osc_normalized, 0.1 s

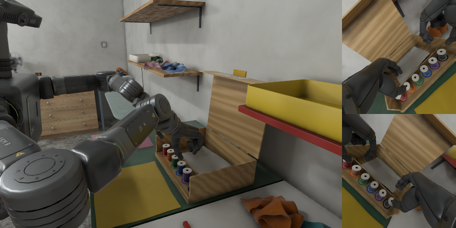R 551 -243 151, 14 7 -99, 96 24 15, 34, tips 15 22 124, 24 71 125, 6 71 125, -10 40 66, -22 39 59. L 549 -72 146, 14 -6 -99, -96 24 -15, 34, tips 15 -22 125, 23 -71 125, 6 -72 125, -10 -40 66, -22 -39 59. Base. Camera 280 -794 492, 35 88 -32, 93 -37 -1

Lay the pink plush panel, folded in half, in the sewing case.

[-0.024, 0.056, 0.014, 0.000, 0.000, 0.000, 0.20, 0.000, -0.016, 0.000, 0.000, 0.019, 0.000, 0.000, 0.025, 0.000, 0.000, 0.000, 0.000, 0.000, 0.000, 0.000, -0.023, 0.057, 0.015, 0.000, 0.000, 0.000, 0.21, -0.001, 0.019, 0.000, 0.000, -0.019, 0.000, 0.000, -0.013, 0.000, 0.000, 0.000, 0.000, 0.000, 0.000, 0.000, 0.000, 0.000, 0.000]
